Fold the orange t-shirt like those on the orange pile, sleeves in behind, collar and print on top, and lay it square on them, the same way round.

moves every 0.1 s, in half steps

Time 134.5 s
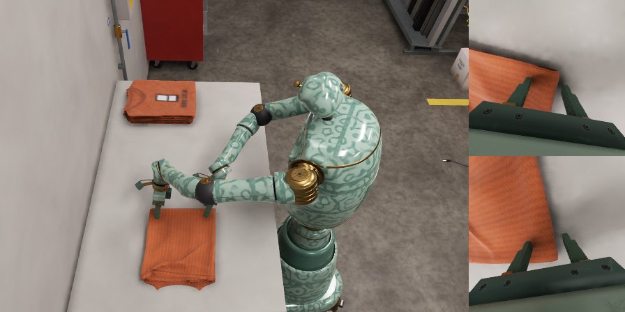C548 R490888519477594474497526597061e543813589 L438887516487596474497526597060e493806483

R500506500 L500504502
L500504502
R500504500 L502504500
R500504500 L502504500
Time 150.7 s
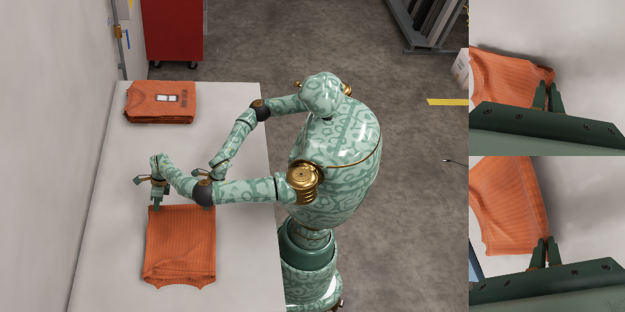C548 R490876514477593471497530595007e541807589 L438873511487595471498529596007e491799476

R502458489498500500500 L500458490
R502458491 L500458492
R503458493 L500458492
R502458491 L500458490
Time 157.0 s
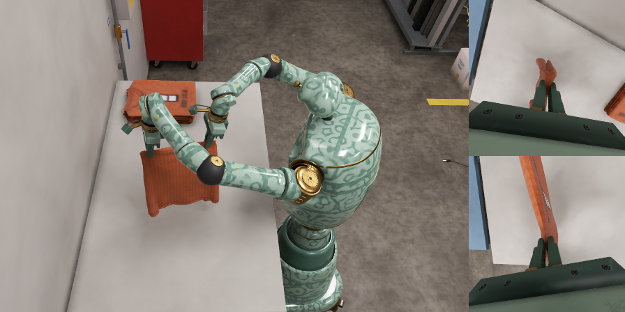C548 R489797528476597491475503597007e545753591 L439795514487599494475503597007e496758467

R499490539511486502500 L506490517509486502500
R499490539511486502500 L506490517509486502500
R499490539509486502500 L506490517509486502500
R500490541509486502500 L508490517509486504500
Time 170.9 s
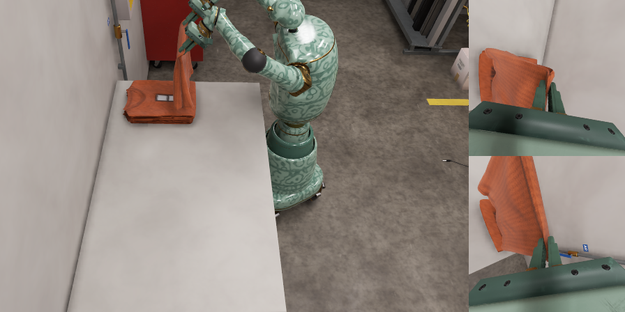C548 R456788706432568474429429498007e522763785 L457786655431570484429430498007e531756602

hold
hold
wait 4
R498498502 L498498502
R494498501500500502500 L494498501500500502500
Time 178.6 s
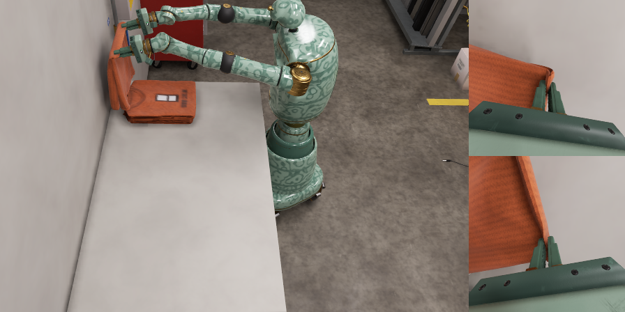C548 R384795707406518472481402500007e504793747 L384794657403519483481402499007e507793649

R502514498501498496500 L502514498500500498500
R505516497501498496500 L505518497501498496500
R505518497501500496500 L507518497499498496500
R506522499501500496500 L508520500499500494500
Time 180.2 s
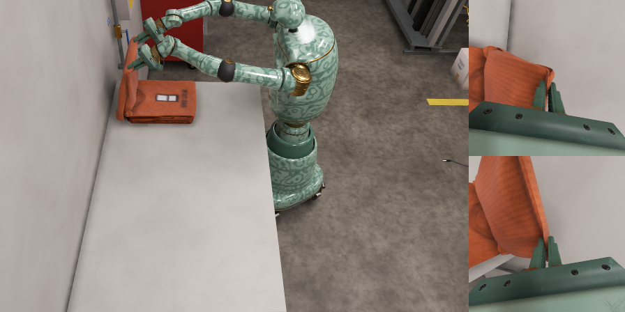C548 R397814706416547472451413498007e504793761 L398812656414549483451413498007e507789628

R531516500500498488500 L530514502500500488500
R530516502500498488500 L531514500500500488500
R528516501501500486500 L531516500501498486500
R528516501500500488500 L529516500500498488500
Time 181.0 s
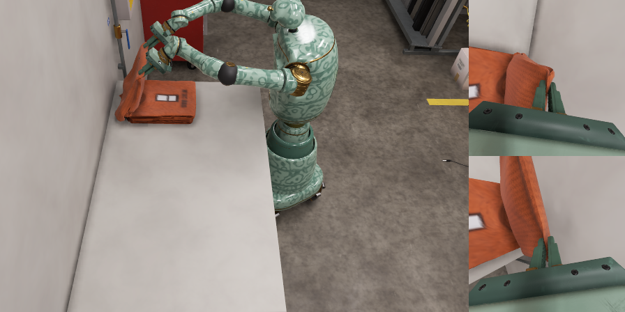C548 R409822707425560472438421497007e505791769 L410820657423561482438421497007e508787621

R528518501500500492500 L529518500500500492500
R526518501500500492500 L526518501502500492500
R524520501502500492500 L524518501502500492500
R522518500501500494500 L522518500500500492500
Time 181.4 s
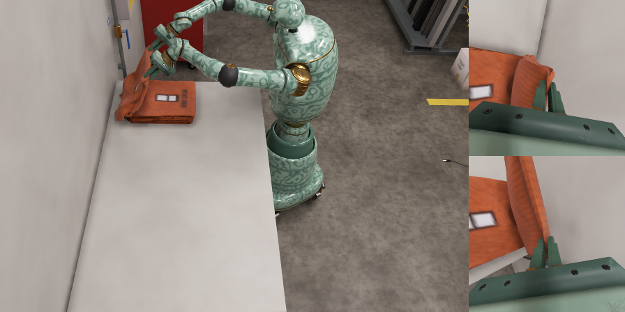C548 R414827707428564473434425497007e506791772 L415824657426565483434425497007e509787618

R522516500499500494500 L522516500500500492500
R520514502499500494500 L520514502
R518512502501500494500 L518512502501500496500
R514510501501500496500 L515510499501498494500
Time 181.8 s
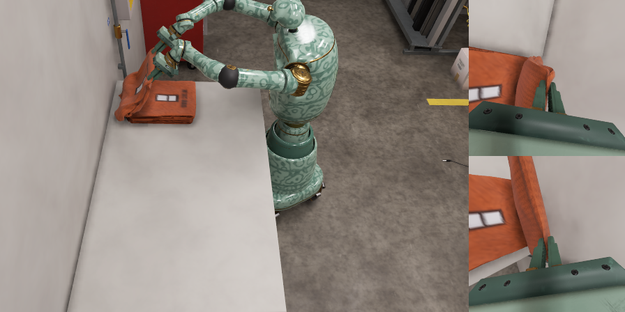C548 R418830707431567473431427497007e506792774 L418828657429568483431427497007e509787616

R512508500501500496500 L515510499
R510508502501500496500 L512508500499500496500
R510504500 L510506500
R506502499 L506502501500500498500
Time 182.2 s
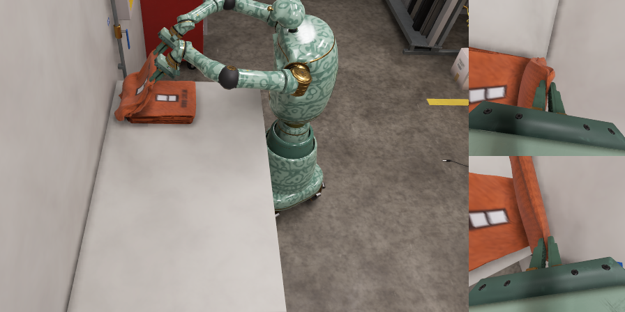C548 R420832707432568473430429497007e506792775 L420829657431570483429429497007e509788615

R504500501500500498500
hold
hold
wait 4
R504500499 L504500499
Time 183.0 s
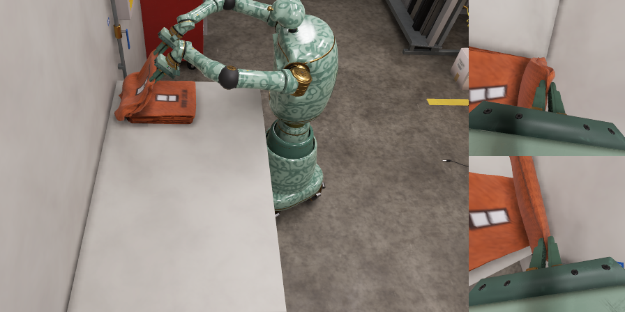C548 R420832707433569473429429497007e506792775 L420829657431570483429429496007e509788615

R508504500 L508504500500500498500
R512508500498500498500 L513508498
R514510501 L516510499500500498500
R518512500501500496500 L518512500498500498500
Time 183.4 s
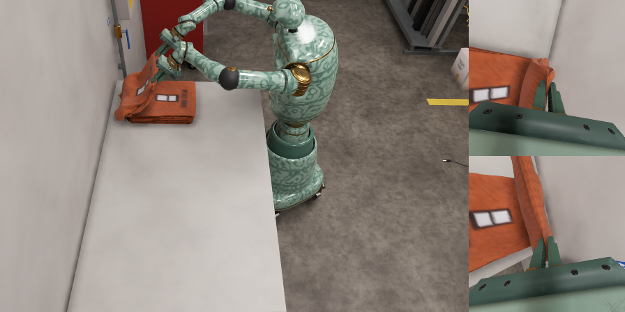C548 R422833707433569472429430497007e507792777 L423831657431571483429430496007e509788614

R520514500 L521514498499500496500
R522516500501498496500 L522516500
R524520501499500496500 L525520499501500496500
R526522501499500494500 L527522499501500494500
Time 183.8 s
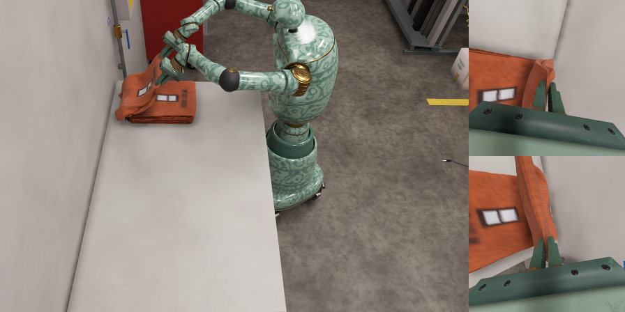C548 R426837707435571472427432497007e507793779 L427835657433572483427432497007e510788612

R528524501501500494500 L531524500501500494500
R531526500501500494500 L531524500499500494500
R531526500 L531524500499500494500e504496493
R528524501499500496500 L529524500
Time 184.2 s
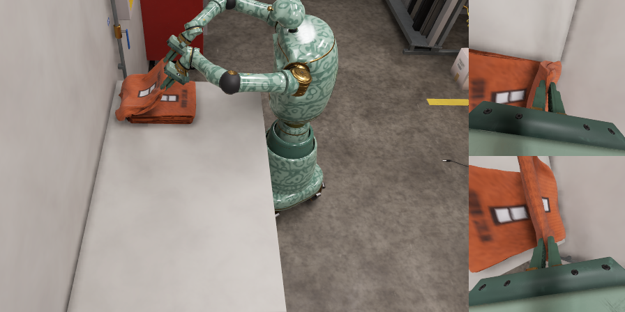C548 R432843707438573473425435497007e508794781 L433840657436575483424435497007e511789609

R528524501 L529524500501500496500
R527526499500500498500 L529526500
R527526499 L528526501
R526526501500500498500 L528526501
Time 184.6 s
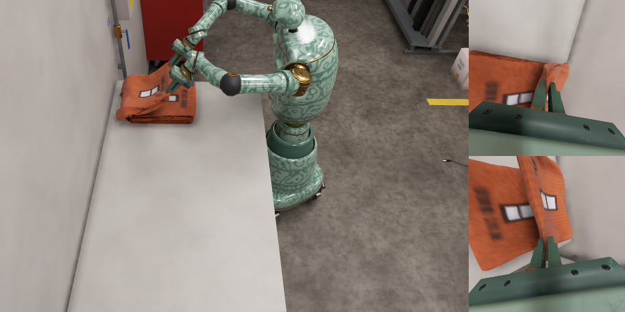C548 R438848707439574472423436497007e509796784 L438846657437576484423436497007e511790607

R528526503e504504511 L528526501
R528526501 L529526500
R526526501 L527526499500500498500
R526526501 L526526501
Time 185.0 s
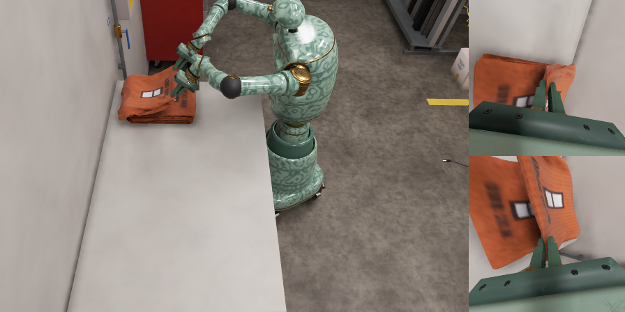C548 R443854708439574472423436497007e509798786 L444852658437576484423436497007e512792605

R526528503500500498500 L528528503
R526528503 L526526501
R524528501 L526526501
R524528501 L524528501498500498500
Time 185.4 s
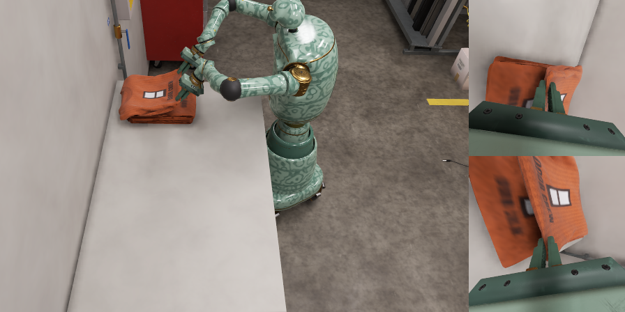C548 R448859708440575472423437497007e510801788 L449857658438577484423436497007e512794604

R524528501 L524528501
R524528501 L526528501
R524528501 L524528501
R520528502 L522528500
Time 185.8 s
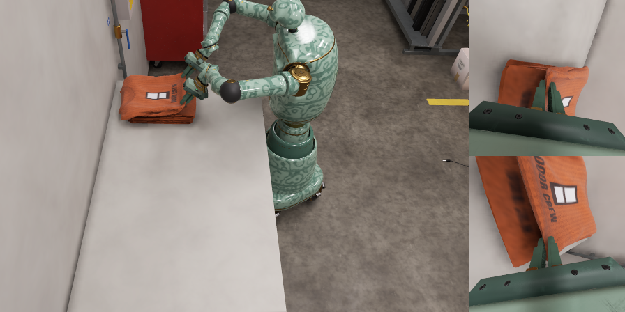C548 R453866708440575472423437497007e510805789 L454864658438577483422437497007e511797604

R518524502 L520526502
R516522501 L518520502
R516520501 L516518501
R514516501 L513516498
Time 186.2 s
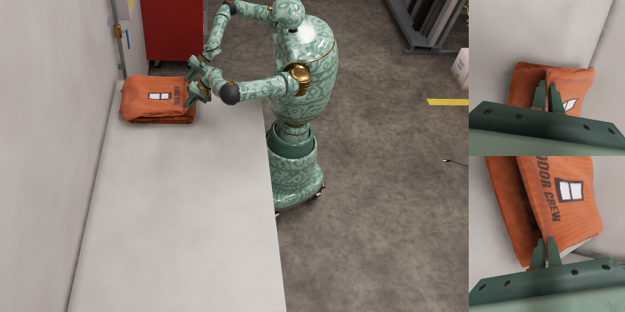C548 R457871709440575472423437497007e511808789 L457869659438577483422437497007e511799604

R512514500 L512516500
R508512500 L510512500
R506508501 L508508502
R504504501
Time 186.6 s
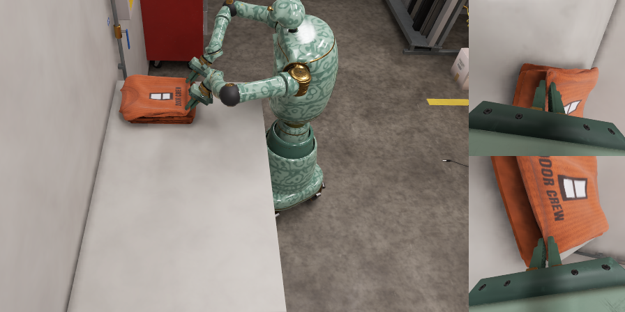C548 R458874709440575472423437497007e511809790 L459872659438577483422437497007e511801604

L504500501
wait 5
R502500500
hold
hold
hold
R504500501 L502500500
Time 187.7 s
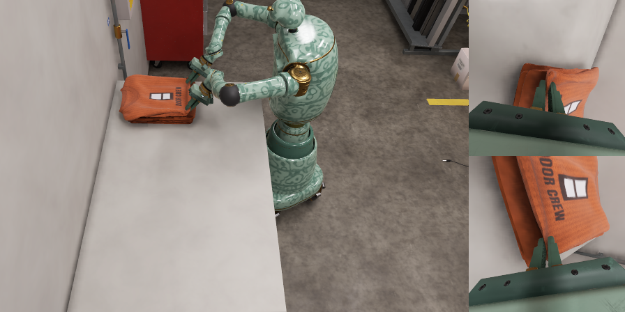C548 R459875709440575472423437497007e511810790 L459872659438577483422437497007e511801604

R506500501 L504502501
R508502502 L508502502
R510502502500502500500 L510502502502500500500
R513502505 L510502502
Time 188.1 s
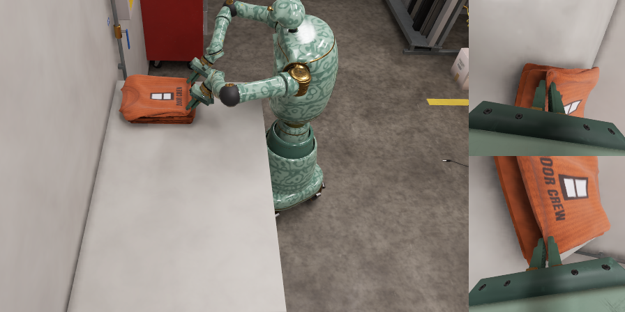C548 R460875709440575473423437497007e511810790 L460873659438577484423437497007e511802604

R513502505502502500500 L512504502500502500500
R513504505 L512504502
R514504503500502500500 L512504502500502500500
R515504505e500490500 L512504502
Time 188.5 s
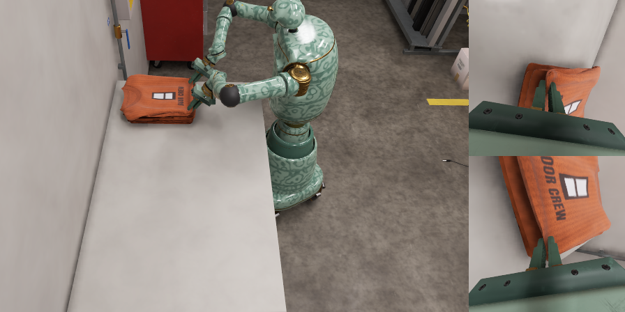C548 R462876710439574474423436498007e512810791 L462873660437576484423436498008e511802604

R513504505502502500500e495478493 L512506502500500500500
R514504503e491464484 L511506504500502500500
R514506501500502498500e488446477 L512506502
R515504499e485426462 L512506502
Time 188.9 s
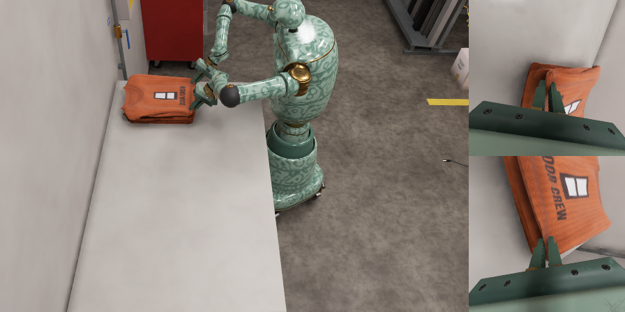C548 R465876710438574474424435498007e510803788 L464874660436575485424435498008e511802604

R514504503500502498500e487414453 L512506502
R509502506e493440464 L510506502
L508506502500502498500e500496502
hold
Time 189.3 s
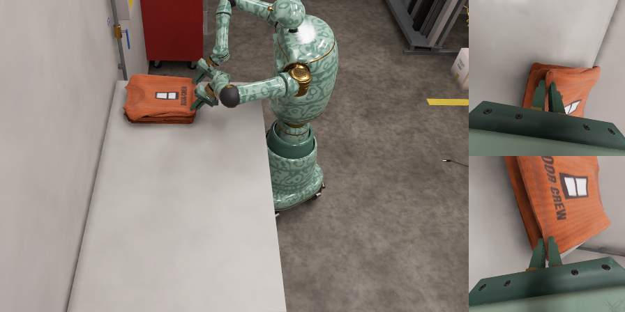C548 R466877711438574475424435499007e508792782 L465875661436575485424435499008e511802604

R502502500
L504504501
hold
hold
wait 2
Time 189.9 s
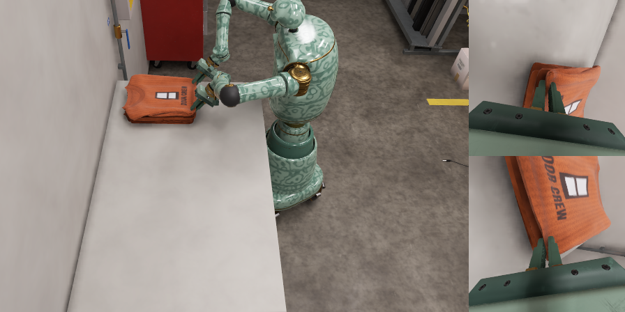C548 R466877711438574475424436499007e508791782 L466875661436575486424435499008e511802605

R502502500500500498508 L502504500501500496507
R502500500
R500498500500500498507e501506506 L502502500499500496508
R500494500501500496500e502504509 L500498500
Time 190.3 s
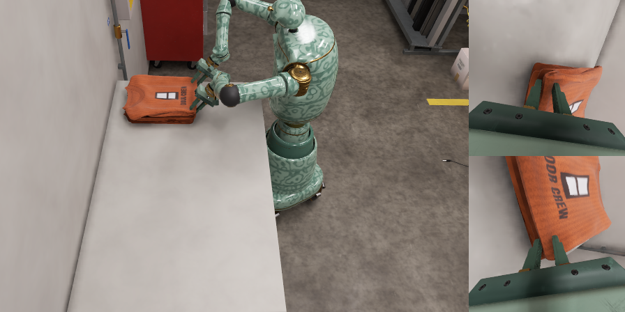C548 R467877711439575475423437499022e509792782 L466875661437577485423436499022e511802605

R500494500 L500494500501500496500
R500492500501500496500 L500492500501500496500
R502492500499502496500 L500492500499500496500
R504490501499502496500 L502492500499500496500
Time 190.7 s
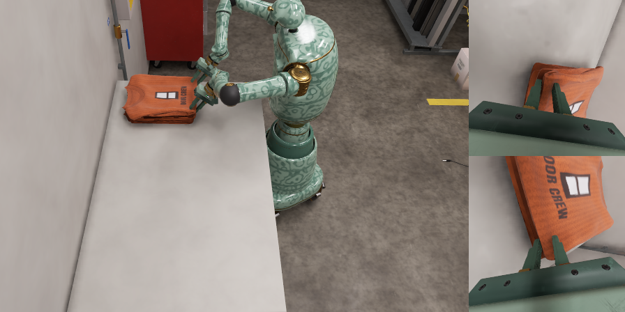C548 R467876711441577476421439499022e509791783 L466874661439578485421439499022e511801604

R506490499501500496500 L506490501499502496500
R511490498501500496500 L512490500501500494500
R516490499501500496500 L516490499501500494500
R520490502499500496500 L520488500
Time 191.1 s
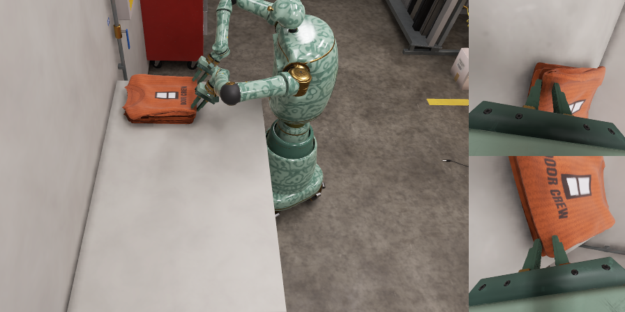C548 R469873711443579476419441499022e509789783 L468872661443581486419442499022e511799604

R522488502499500496500 L520488500499500496500
R522488500501500494500 L520488502499500494500
R520488500501500494500 L520488502499500494500
R520488500500500492500 L520486500499500494500
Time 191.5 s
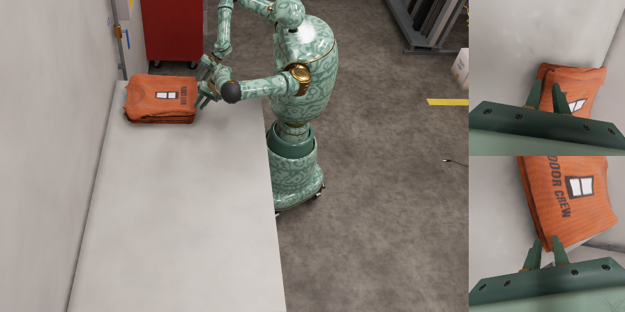C548 R473871711446581476417445499022e511786784 L473869661446583486416445500022e512796603

R520486500500500492500 L520486500500500492500
R520486500500500492500 L520484500502500492500
R520486500499500494500e506478499 L520486500502500492500
R518488500501500494500e504484499 L516488501499500494500
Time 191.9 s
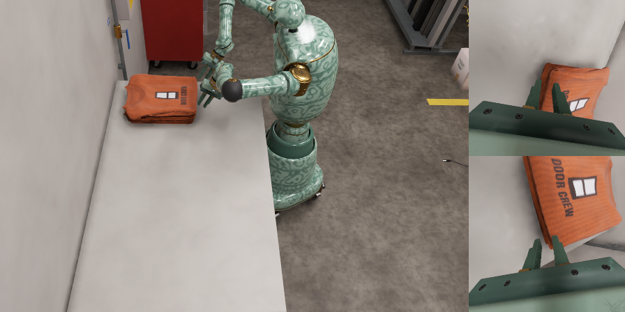C548 R478868711451584475414449500022e512783785 L477866661450586486413450499022e513793602

R514492501e502490498 L512490500
R506496501500500498500
hold
hold
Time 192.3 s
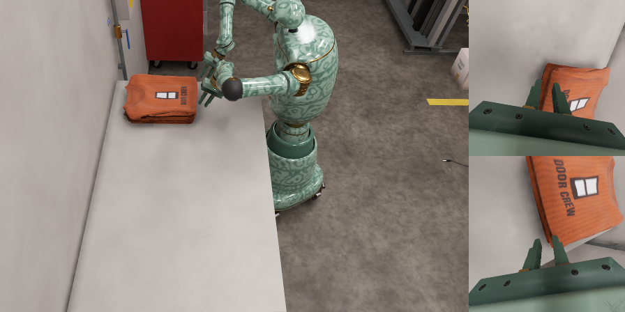C548 R479867711452584476413451499022e512782785 L478866661451586486413451500022e513792602

R503492505500500498540 L505492495502500498540
R504482509500498498540 L507484487502500498540
R507472514501498496540 L509474477504500501540
R509466518501500496540 L512466472504500501540
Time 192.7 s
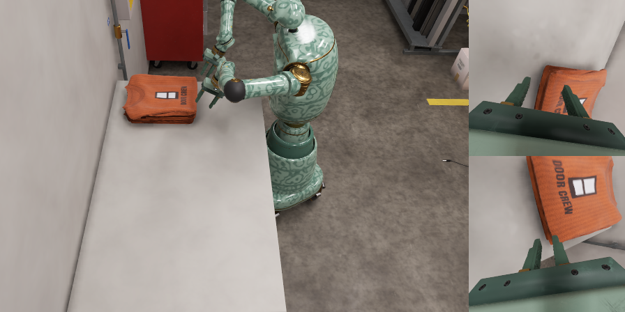C548 R480863714454586476412452499037e514779787 L479862658451586488413451499080e515790598

R509462524501500494540 L513460466506502501540
R513458529504498493540 L512458460506502501515
R514460531504498493540 L513462454508500500500
R512464533503500494519 L514464452508500500500
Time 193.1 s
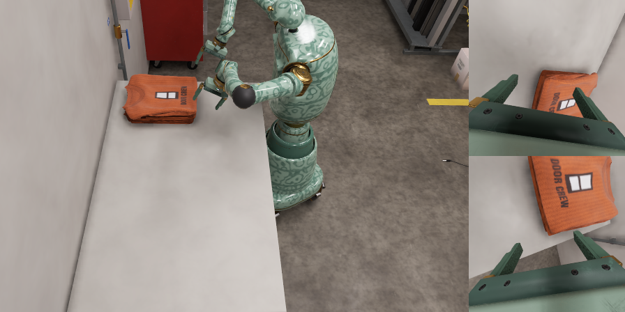C548 R482855720458588477410456497110e520773794 L482853649451587493413451497110e523787587

R511472537504500493500 L513470454508502502500
R512476541504500493500e530500536 L512476451507504504500
R512478543505502493500e529502538 L510478449507506504500
R512480543505502493500 L508478449509506504500
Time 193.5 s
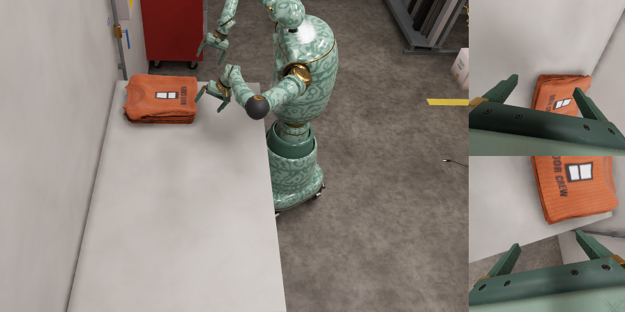C548 R484850728462590480408461496110e527772802 L484848638449586500414449497110e536789573

R512480543505502493500e530502534 L505480446509506504500
R512480545505502493500e530510536 L505482446509506504500
R511482549505502493500e532510535 L501482445509506504500
R510484551505502493500e532514535 L501484443509506504500
